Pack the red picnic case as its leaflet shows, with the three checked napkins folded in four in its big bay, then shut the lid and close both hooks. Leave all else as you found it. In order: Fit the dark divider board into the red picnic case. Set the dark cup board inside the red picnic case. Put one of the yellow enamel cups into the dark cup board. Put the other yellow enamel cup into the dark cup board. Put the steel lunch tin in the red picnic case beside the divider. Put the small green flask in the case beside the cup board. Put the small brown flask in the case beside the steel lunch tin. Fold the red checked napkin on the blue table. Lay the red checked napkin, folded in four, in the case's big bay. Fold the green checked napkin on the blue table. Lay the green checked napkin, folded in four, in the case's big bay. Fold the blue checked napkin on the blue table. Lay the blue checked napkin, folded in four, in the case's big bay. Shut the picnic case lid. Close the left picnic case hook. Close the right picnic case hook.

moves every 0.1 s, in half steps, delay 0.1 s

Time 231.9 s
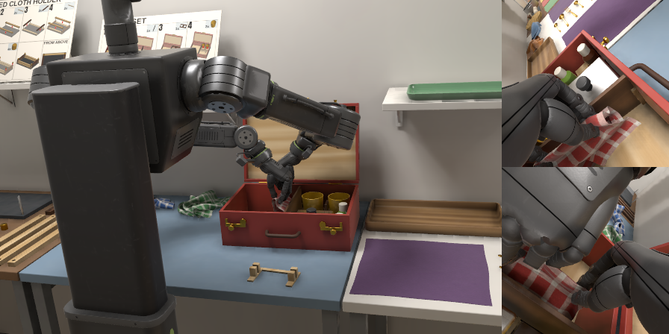C517 R512644641500600500404500528000t512529605i516541605m507541605r491536547l482535542e542581567 L508644620494600502404494528000t512471605i520458605m506459606r491464547l482465543e416584623

R451548512 L453548511502500508500
R451546510 L453548511502500508500
R451548512 L453548511502500508500
R451546512 L453548511502500508500
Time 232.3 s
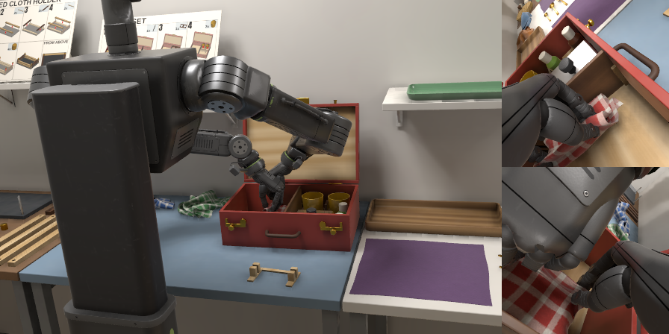C517 R505651643500600500404500528000t512529605i516541605m507541605r491536547l482535542e537585570 L501651622490599503405489528000t512471605i520458605m506459606r491464547l482465543e412587623

R453546511 L453548511502500508500
R455544511 L455546511502500506500
R457542510 L457542510502500506500
R463536508 L463536508
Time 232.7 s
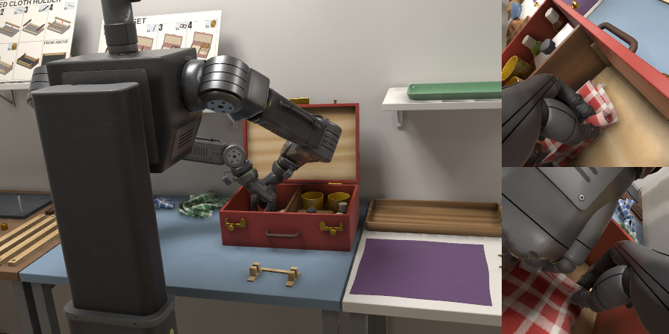C517 R498659645500600500404500528000t512529605i516541605m507541605r491536547l482535542e532589574 L494659624486599504405485528000t512471605i520458605m506459606r491464547l482465543e408590623

R469528507 L469528507501500504500
R476520505 L476520505
R484514501 L484512502
R489510499
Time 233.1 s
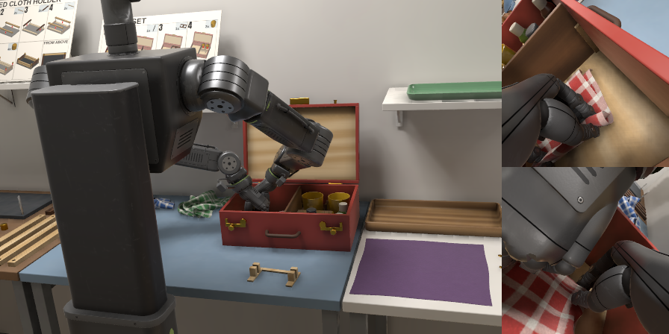C517 R494663647500600500404500528000t512529605i516541605m507542606r491536547l482535542e528591576 L490663625484599505405483528000t512471605i520458605m506459606r491464547l482465543e406591622

L494504500
L496502499
R498504499
hold
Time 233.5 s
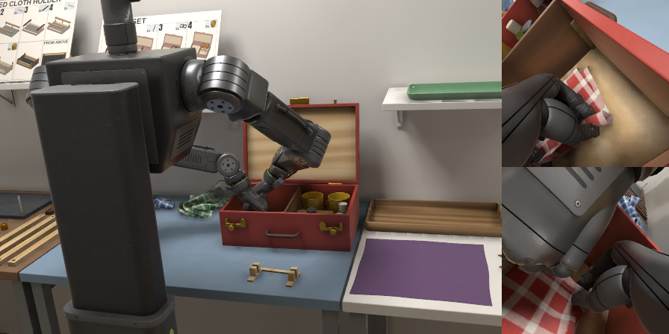C517 R493664647500600500404500528000t512529605i516541605m507542606r491536547l482535542e527591576 L489664625484599505405483528000t512471605i520458605m506459606r491464547l482465543e406591622

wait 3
Rt503523491i500489496m497492495r500500501l500500501 L498498499t503478491i498507497m498509494
R498502499t502511496i502499499m499502498r500498502l501498502 Lt501490496i499498499m499499497r500500502l501501503
Rt501496498i503513500m499513499r500499505l501499504 L498496499t501504499i501487500m500486499r500503505l501502505
R499500498t501491499i502518500m500515499r500499507l501498506 Lt501510500i500484500m500483500r500503506l501502506
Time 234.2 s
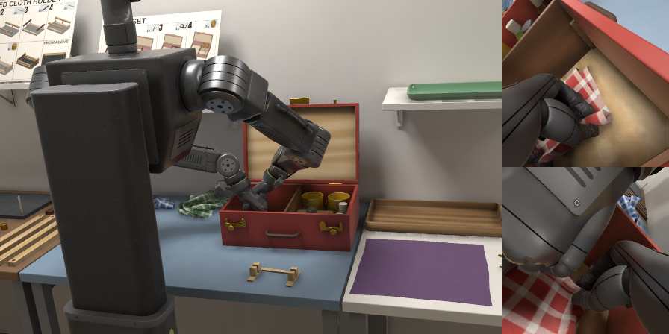C517 R493664647500600500404500528002t512530604i519544606m506547605r491534549l482534545e527591576 L489664625484599505405483528002t512469604i520455605m505455605r491465550l482466545e406591622

Rt501488500i501515498m500514500 Lt500513500i500484500m500484500r500501505
R499494496t500492501i501510500m500507501r500500504 L498494499t500508500i499487500m500493500r500500504l500501502
R497492497t500497500i500503500m500502500l500500501 L498494499i499491500m500497500r500500502l500500501
R498492499 L498494499i499494500l500500501
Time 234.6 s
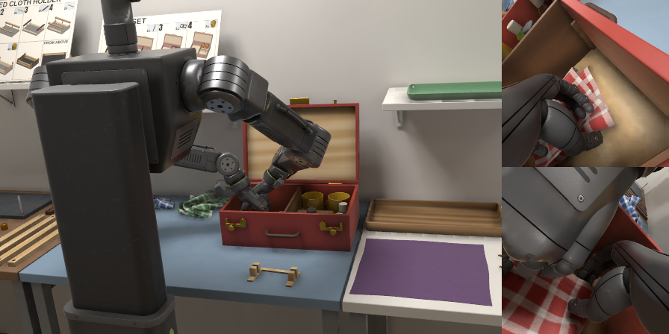C517 R493664647500600500404500528027t513519604i520559605m505560605r491534555l482532549e528591576 L489663625484599505406483528028t513480604i519438605m505441605r492466555l482467549e406591623

R498490499m500499500 L498492499i500497500
R499488498 L498488499i501502500m500501500
R499484498 L498484499i501505500
R499478498 L499478498t500494499i500501500m500502499
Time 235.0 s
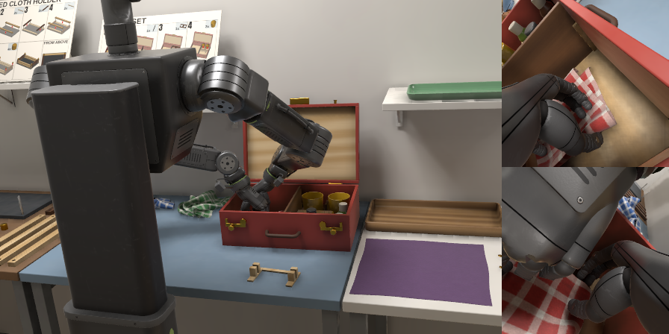C517 R493662647500600500404500528027t513520604i520559605m505559605r491534555l482532550e529591575 L489662625484599505405483528028t513481604i520438605m505441605r492466555l482467550e405591623

R499470498 L499470498t501486497i499503500m500506498r500500498l500500498
R499460498 L499460498t500501501i500500501m500500501r500500501l501500500
R499448498 L501450498t500501501m500500501r500500501l501500500
R501438498 L503438497t499507501i501501500m500497501r500500501l500500501
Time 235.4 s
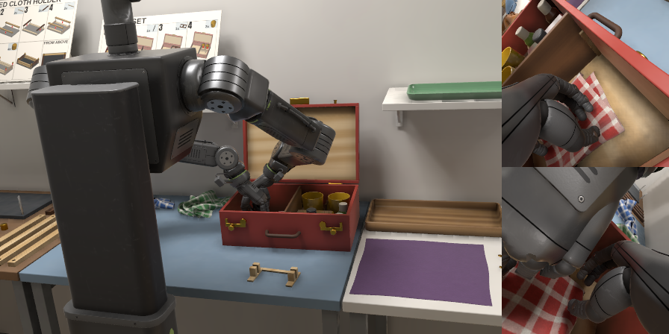C517 R494657647500600500404500528026t513520604i520559605m505559605r491534555l482532550e531589575 L489657625484599505405483528023t513476604i520439605m505443605r492466555l483467550e404589625

R503428495e532468495 L503428497t500504500
R505422495 L503422497
R505418495 L503420495i500501500
R503420495 L503420495
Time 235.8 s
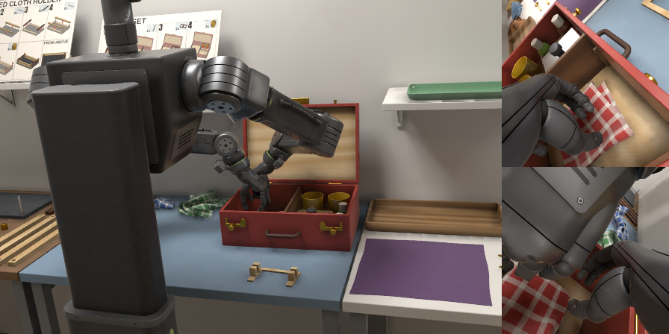C517 R494646646500600500404500528026t513520604i520559605m505559605r491534555l482532550e536584573 L490646625484599505405483528026t513480604i520441605m505442605r492466556l482467550e403584628

R503428497 L503426495
R501438498 L501436498e503468518
R501452498 L499450498
R499464498 L499464498
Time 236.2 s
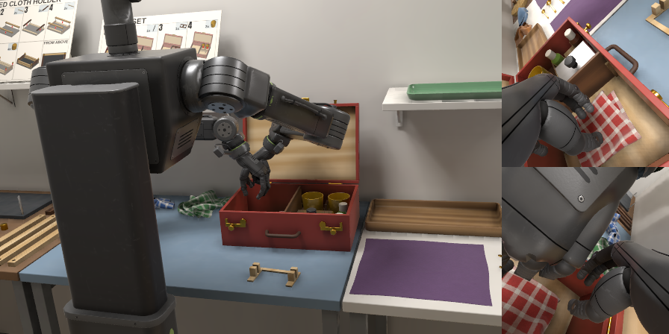C517 R495635646500600500404500528026t513520604i520559605m505559605r491534555l482532550e540580572 L491635625484599505405483528026t513480604i520441605m505442605r492466556l482467550e403580631

R498476499 L498478499
hold
hold
L498498499
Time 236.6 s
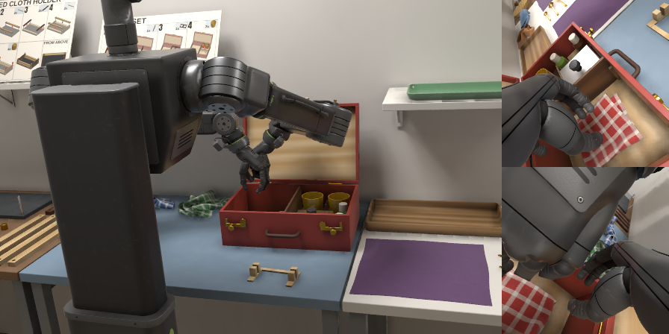C517 R495633646500600500404500528026t513520604i520559605m505559605r491534555l482532550e540579572 L491633625484599505405483528026t513480604i520441605m505442605r492466556l482467550e403578632

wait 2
L487498499502496499500t500506500i500494500m500493500
L476498503501494498500t500510500i500490500m500490500
L450500508500486494500
L427500512499482490500
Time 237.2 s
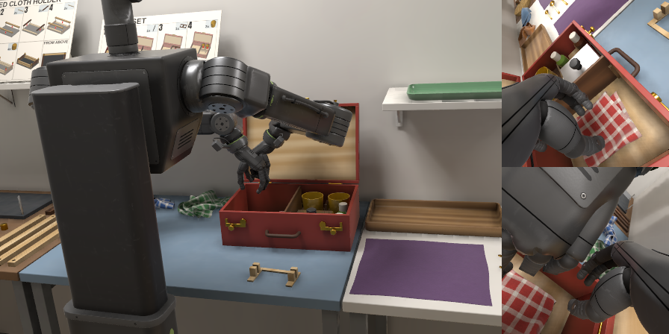C517 R495633646500600500404500528026t513520604i520559605m505559605r491534555l482532550e540579572 L489633625484599505405484525043t513488604i520433605m505433605r492466556l482467550e400579633

L401500516498474486500
L383502521497470482500
L376504525497466482500
L376508533497462482500
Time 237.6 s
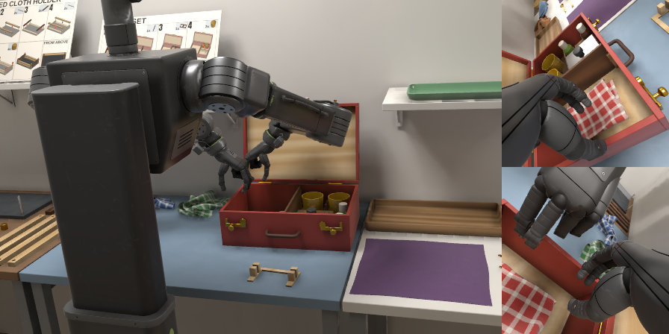C517 R495633646500600500404500528026t513520604i520559605m505559605r491534555l482532550e540579572 L471633629494600502401494508046t513490604i520432605m505432605r492466556l482467550e379582633

L390518546498460486500
L407528560499458490500e399504473
L430540576500456494500e433504477
L448548588501454496500
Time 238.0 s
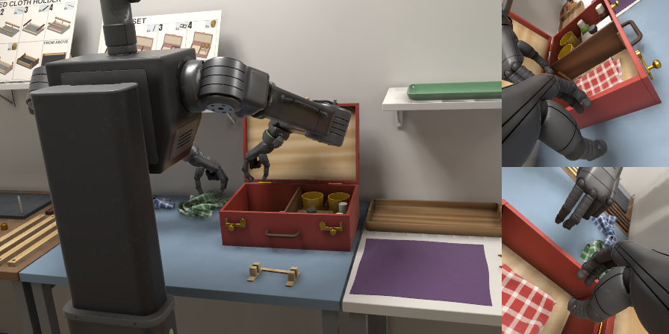C517 R495633646500600500404500528026t513520604i520559605m505559605r491534555l482532550e540579572 L458637637499600500401499489046t513490604i520432605m505432605r492466556l482467550e362583629

L463554596499454498500
L470556600500454500500
L477562602500454500500
L482568599502456499500
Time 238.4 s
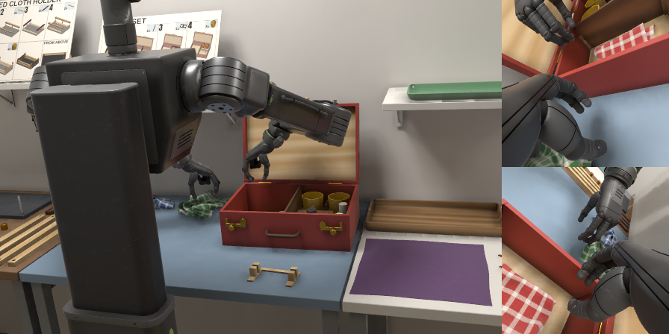C517 R495633646500600500404500528026t513520604i520559605m505559605r491534555l482532550e540579572 L453646652500600499406500465046t513490604i520432605m505432605r492466556l482467550e360585627

L488572589502460499500
L495570576502466501500
L499558556501474502500
L502542537501482502500
